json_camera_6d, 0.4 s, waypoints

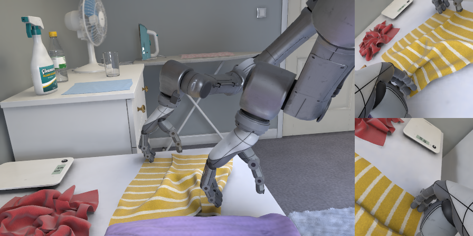R -38 104 901, 33 91 23, -93 28 24, 73, tips 11 7 134, 25 94 136, 7 97 135, -11 95 131. L 128 153 637, 31 92 25, 94 -26 -23, 71, tips 11 -7 134, 25 -95 136, 6 -95 135, -12 -95 131. Base. Camera 581, -6 -95 -29
{"right": {"position": [-0.038, 0.104, 0.901], "rotation": [-0.156, 0.295, -0.943, -0.930, 0.278, 0.240], "gripper": 0.073, "thumb": [0.011, 0.007, 0.134], "index": [0.025, 0.094, 0.136], "middle": [0.007, 0.097, 0.135], "ring": [-0.011, 0.095, 0.131]}, "left": {"position": [0.128, 0.153, 0.637], "rotation": [0.143, -0.301, 0.943, 0.939, -0.261, -0.225], "gripper": 0.071, "thumb": [0.011, -0.007, 0.134], "index": [0.025, -0.095, 0.136], "middle": [0.006, -0.095, 0.135], "ring": [-0.012, -0.095, 0.131]}, "base": [0.000, 0.000, 0.000]}

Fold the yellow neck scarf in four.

{"right": {"position": [-0.036, 0.107, 0.899], "rotation": [-0.161, 0.291, -0.943, -0.925, 0.288, 0.247], "gripper": 0.076, "thumb": [0.011, 0.007, 0.134], "index": [0.025, 0.097, 0.136], "middle": [0.006, 0.097, 0.136], "ring": [-0.011, 0.095, 0.131]}, "left": {"position": [0.112, 0.166, 0.648], "rotation": [0.111, -0.302, 0.947, 0.945, -0.264, -0.195], "gripper": 0.072, "thumb": [0.011, -0.007, 0.134], "index": [0.025, -0.095, 0.135], "middle": [0.006, -0.095, 0.135], "ring": [-0.012, -0.095, 0.131]}, "base": [0.000, 0.000, 0.000]}
